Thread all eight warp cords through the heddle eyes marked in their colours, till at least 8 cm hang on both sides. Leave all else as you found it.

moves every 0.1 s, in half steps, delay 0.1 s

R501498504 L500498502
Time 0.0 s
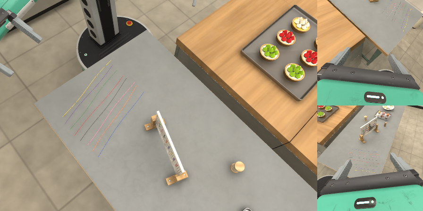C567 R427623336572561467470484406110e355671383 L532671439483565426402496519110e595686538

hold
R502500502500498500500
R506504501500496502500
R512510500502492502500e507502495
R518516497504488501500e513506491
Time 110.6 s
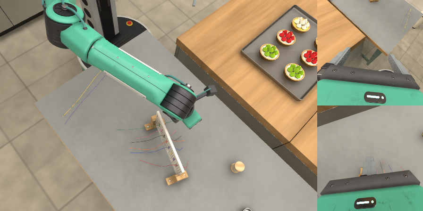C567 R538677321531592523561499421000e446626364 L532671439483565426402496519110e595686537

R523496514508490486510
R509496506503496493509
R501496504
R499496504500500500500
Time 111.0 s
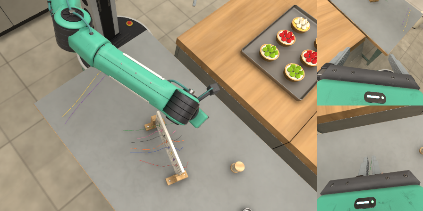C567 R544677323538587531567497426008e449630364 L532671439483565426402496519110e595686537

R498498502
hold
hold
hold
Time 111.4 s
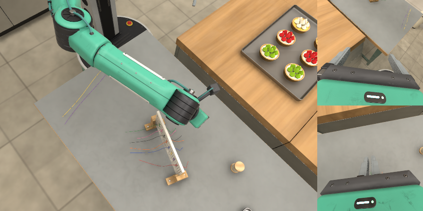C567 R544677323538587531567497426008e450630364 L532671439483565426402496519110e595686537

hold
hold
hold
R488494511500498500500e492492500
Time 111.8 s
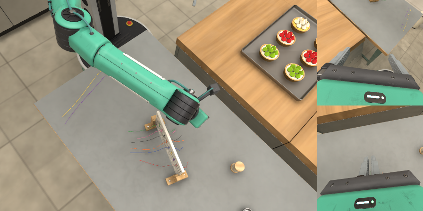C567 R544677324538587531567497426008e450630364 L532671439483565426402496519110e595686537

R478490521
R458484535504496497500
R440480550506494497500
R426476559506494497500
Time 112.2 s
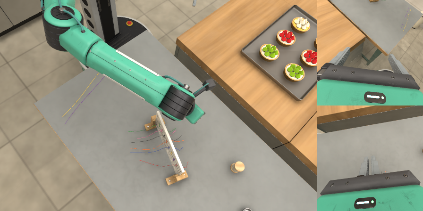C567 R540675328538587532568497427008e441627362 L532671439483565426402496520110e595686538

R419474565506494497500e395484492
R414478563507492497500
R410484562509490496500
R407492555509490494500
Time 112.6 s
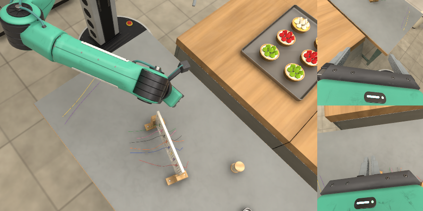C567 R523671340539584537572498430008e417624360 L532671439483565426402496520110e595686538

R404498549509490494500
R400508544509490496500e407518514
R402514539509488496500
R403520533511488496500
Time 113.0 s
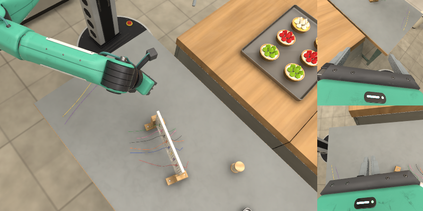C567 R502671350539581544576499435008e395628362 L532671439483565426402496520110e595686538

R401526527511488494500
R399530526509488494500
R399530526509488496500
R401528525509486496500
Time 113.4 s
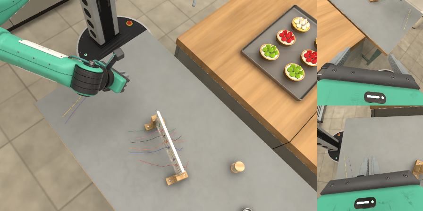C567 R481677356538576553581499442008e376635367 L532671439483565426402496520110e595686538

R407530526509488496500
R424538527509488496500
R446548525507490497500
R473542517506494497500
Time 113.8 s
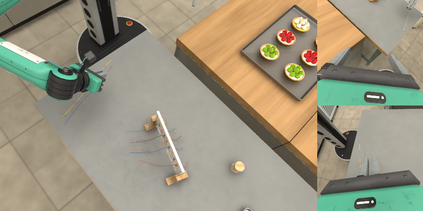C567 R460686362536570562587500450008e360643375 L532671439483565426402496520110e595686538

R492530512
R500514508500498500500
R501504504500498500500
R500498502
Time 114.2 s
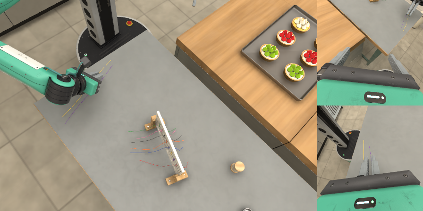C567 R458692363535568564588500452008e359643376 L532671439483565426402496519110e594686538

hold
R501498504
R504502509
R507510517
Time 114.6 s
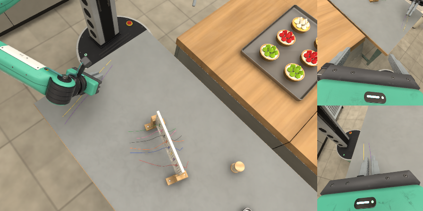C567 R458692364535568564588500452008e360643376 L532671439483565426402496519110e595686538

R511520526500502500500
R516526531
R514528532
R511524526
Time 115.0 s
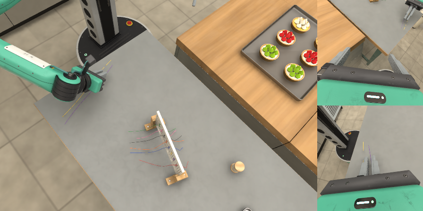C567 R461698370535568564587500451008e360644375 L532671439483565426402496519110e595686538

R507518515500502500500
R503512506
hold
hold
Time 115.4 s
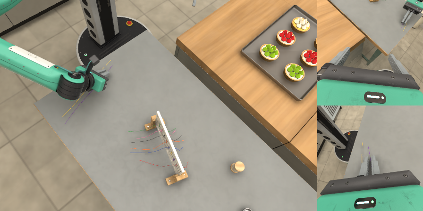C567 R462701371536568564587500451008e360644375 L532671439483565426402496519110e594686538

R498500502498500500497
hold
R500500502500500500500
hold
hold
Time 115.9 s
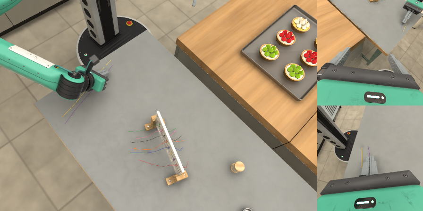C567 R462701371536568564587500451001e360645375 L532671439483565426402496519110e594686538

hold
R500490502e504492497
R500480500
R500466500
R500456498
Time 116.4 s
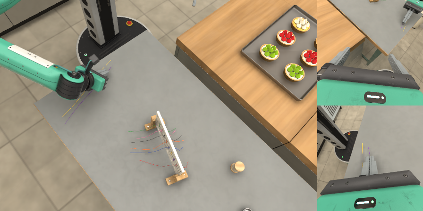C567 R462699371536568564587500451001e360643375 L532671439483565426402496520110e594685538

R502448498
R502450498
R502462500
R502474500
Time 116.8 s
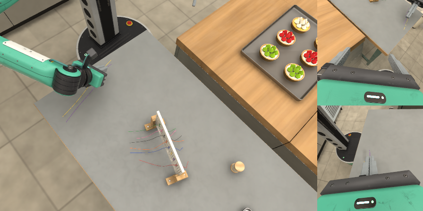C567 R462689370536568564587500451001e359643376 L532671439483565426402496519110e594685538

R500486502
R500494502
hold
hold
hold
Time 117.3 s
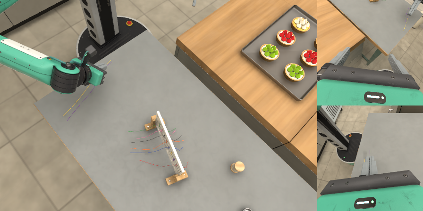C567 R462686370536568564587500451001e360642376 L532671439483565426402496519110e594685538

R505496493500502498500
R510496480500506498500
R520494457497510496500
R528492435497514493500
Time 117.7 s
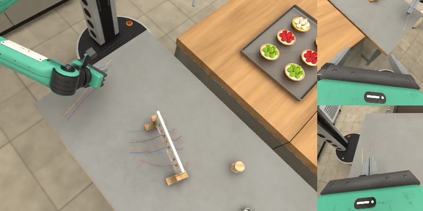C567 R464686366539568563586499448001e360642375 L532671439483565426402496519110e594685538

R537490419496520489500e533488481
R542490410496522489500e539482478
R543488406494522489500
R543486404496522489500
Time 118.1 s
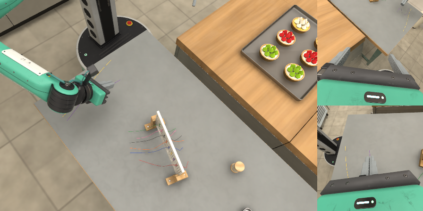C567 R474684345554566553576490435001e369640370 L532671439483565426402496519110e595686538

R543486404495524487500
R543488404495524487500
R541488405496522489500
R543488404496522489500e559498476
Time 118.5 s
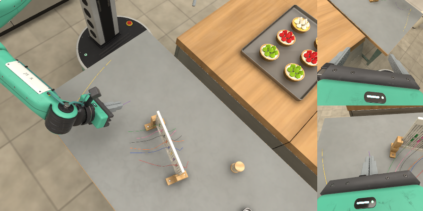C567 R483681324567561542563483424001e379639365 L532671439483565426402496519110e595686538

R543486404497524486500e563498476
R543486404497524486500
R543486404495522487500
R543486404495522487500
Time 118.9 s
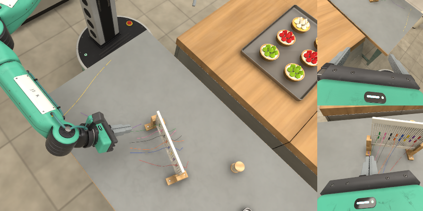C567 R492679302579554529548476415001e393640361 L532671439483565426402496519110e594686538

R541486405497522486500
R541486407497524486500
R549486425497522486500
R553488447497520486500
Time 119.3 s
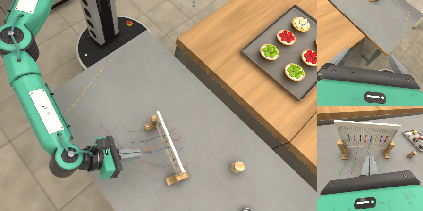C567 R500677284587547517533472410001e407643358 L532671439483565426402496519110e594686538

R544492475498516488500
R530494498498510492500
R511494506499506496500
R503496506
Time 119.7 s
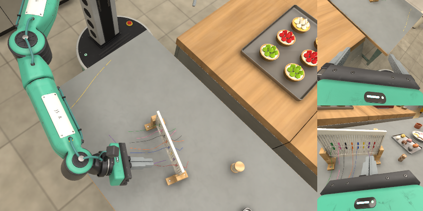C567 R508676280591541509523469407001e415646358 L532671439483565426402496519110e595686538

hold
hold
hold
hold
hold
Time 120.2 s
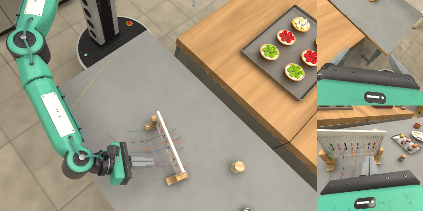C567 R508676280591541508522469407001e414646358 L532671439483565426402496519110e594686538

hold
R507492503
R513486504e524490499 Le500502500
R519484504
R517484505
R513490506
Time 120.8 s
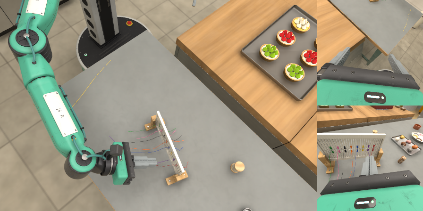C567 R511674280591541508522469407001e417644358 L532671439483565426402496519110e595686538

R512494508
R510498508
R507498507
hold
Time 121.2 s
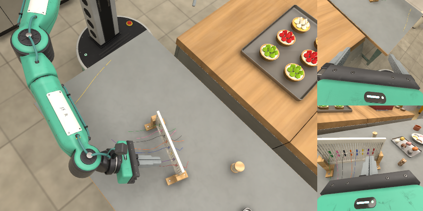C567 R513673280591541508522469407001e418644358 L532671439483565426402496519110e595686537

R501496504
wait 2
R507500507
R516504509
R525506512
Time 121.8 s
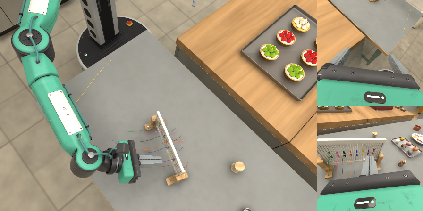C567 R514674281591541508522469407001e419644358 L532671439483565426402496519110e595686537

R527508511
R525510512
R520512510
R516512509
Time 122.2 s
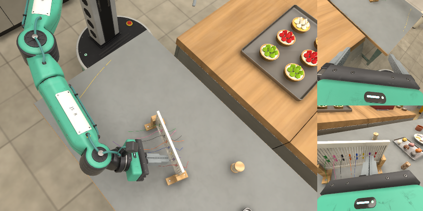C567 R520676282591541508522470407001e422645358 L532671439483565426402496519110e595686537

R512510508
hold
R501500504500500500508
hold
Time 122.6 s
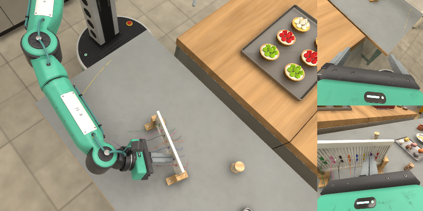C567 R523679283591541508522470407001e423646358 L532671439483565426402496519110e595686537

R501496504
hold
hold
hold
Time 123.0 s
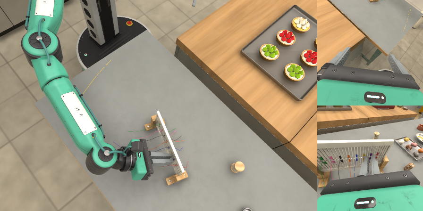C567 R523679283591541508522470407008e424646358 L532671439483565426402496519110e595686537

hold
R494490503497502507500
R490480500492504514500
R484468499490508522500
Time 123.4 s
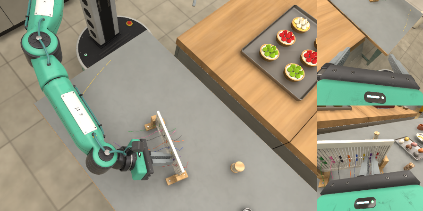C567 R522678283590544506522469407008e422644358 L532671439483565426402496519110e595686537

R482460499487510529500
R484456503486510531500
R491456506484510534500
R493456507484512534500
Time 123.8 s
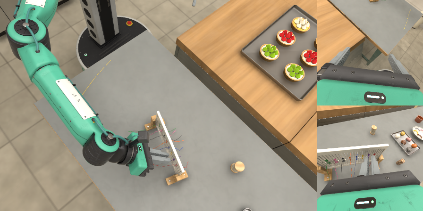C567 R519670283579562496522465409008e418630359 L532671439483565426402496519110e595686538

R496454509486512533500
R496454509486512533500
R496456511486510535518
R500460512484510536500e538460515
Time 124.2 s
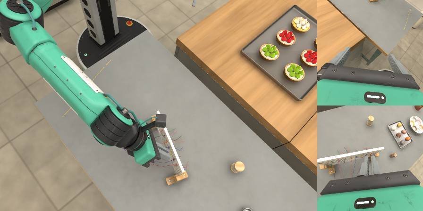C567 R518661284560578482524461411008e422616362 L532671439483565426402496520110e594686537

R509464515484512534500e543478510
R518474517486512531500e555480510
R528482519486512533500e568484515
R537492521484512534500e582492515
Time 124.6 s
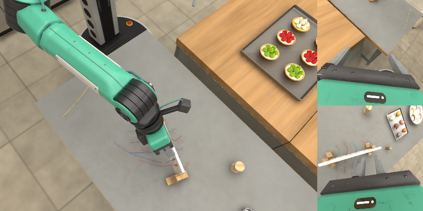C567 R520655286541587470526458413026e428611364 L532671439483565426402496519110e595686537

R543504524486510533500
R538518519486510533500
R529532515486510531500e585522518
R516546509487510527500e567536509
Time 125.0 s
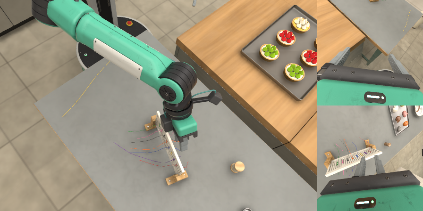C567 R529658290512590457531456416026e449611369 L532671439483565426402496519110e595686537

R504556501488508523500e551544502
R500546500491506518500e540538505
R498532500494504511500
R498512502
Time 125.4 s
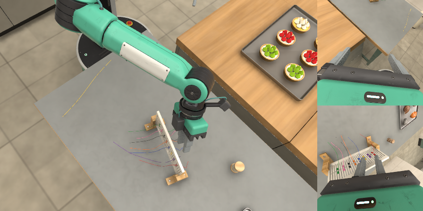C567 R531669291496587451533455417026e456617370 L532671439483565426402496519110e595686537

hold
R498496502500500500500
hold
hold
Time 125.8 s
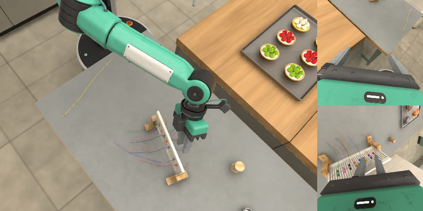C567 R531670291494586450533454417026e456617370 L532671439483565426402496519110e595686537

hold
hold
R496498503
hold
R496498501
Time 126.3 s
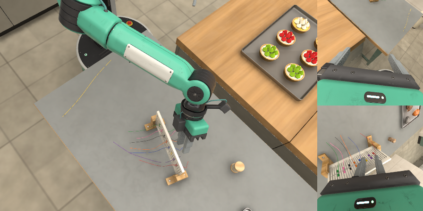C567 R531670291494586450533455417026e456617370 L532671439483565426402496519110e595686537

hold
hold
hold
R497510496
R498522488
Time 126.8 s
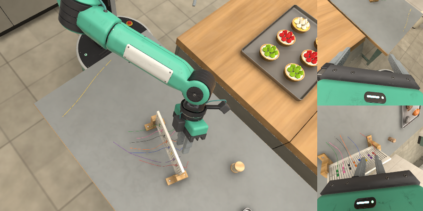C567 R531670290494586450533455417026e456617370 L532671439483565426402496519110e595686537

R497532482
R496536480
R495532483
R494524489
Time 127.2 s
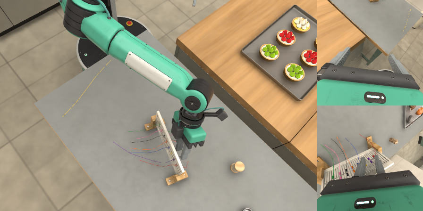C567 R530678286494587450533455417026e459624370 L532671439483565426402496519110e595686537

R493512497
hold
hold
R498496502500500500474
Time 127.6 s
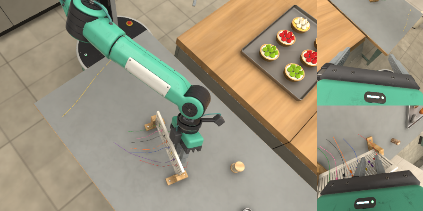C567 R530680285494586450533455417026e459625369 L532671439483565426402496519110e595686537

hold
hold
hold
R499498504
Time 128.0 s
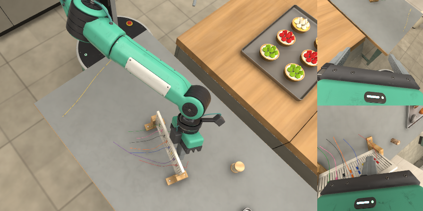C567 R530680285494587450533455417000e459625369 L532671439483565426402496519110e595686537

R505496507501498496500
R516496511504494491500
R528496519509490484500
R539496525512488477500
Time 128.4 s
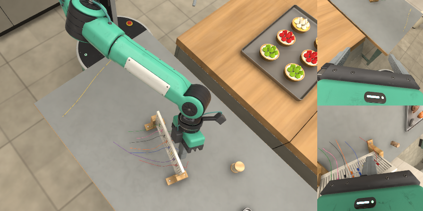C567 R532680286500588452534455417000e459625369 L532671439483565426402496519110e595686537

R544494528513486475500
R545494530513486475500
R546494530513486473500
R546492530513486473500
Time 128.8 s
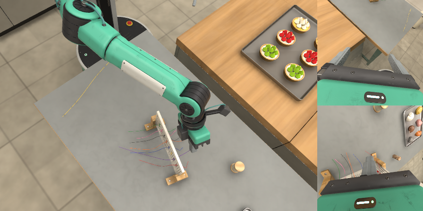C567 R542679292520590462534457416000e456625368 L532671439483565426402496519110e595686537

R545492530513486473500
R542492528513486475500
R533494522510490480500
R521494516508494486510
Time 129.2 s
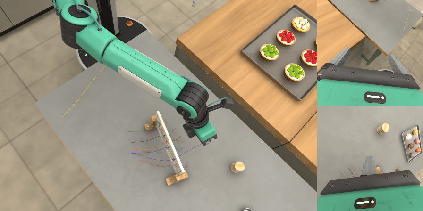C567 R552677297540588474534459415000e454629366 L532671439483565426402496519110e595686537

R508496509503496493509
hold
R498498502500500500500
hold
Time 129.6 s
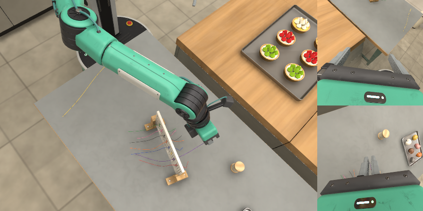C567 R554677298545586477535459415008e453630366 L532671439483565426402496519110e595686537

hold
hold
hold
hold
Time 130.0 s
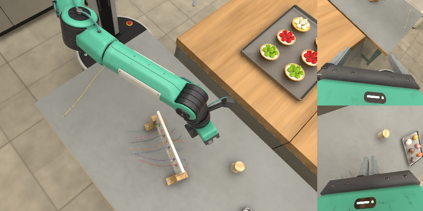C567 R554677298545586477534460415008e454630366 L532671439483565426402496519110e595686537

hold
hold
hold
hold
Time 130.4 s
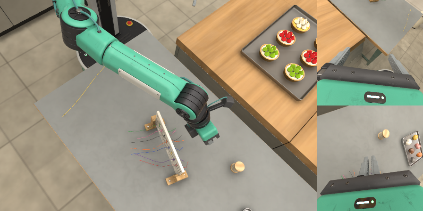C567 R554677298545586477534460415008e454630366 L532671439483565426402496519110e595686537

R491492514
R483486526502498500500
R466476543504496499500
R453470560506494499500
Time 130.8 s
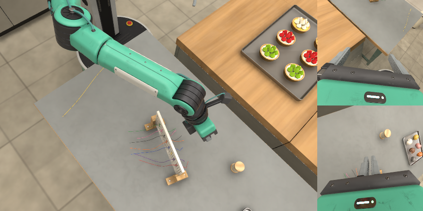C567 R551675303545587479536460415008e446627364 L532671439483565426402496520110e595686537

R438468571508492498500e408470485
R429472577512490498500e404478488
R421480576514488497500e402492490
R416490573514486499500e403504494
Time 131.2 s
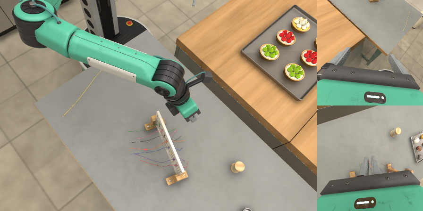C567 R536669319548587487541465416008e423622361 L532671439483565426402496520110e595686538

R414500570516484499500e406514498
R411508566518482499500e407522502
R408514561518482497500e407526506
R407516559518482497500
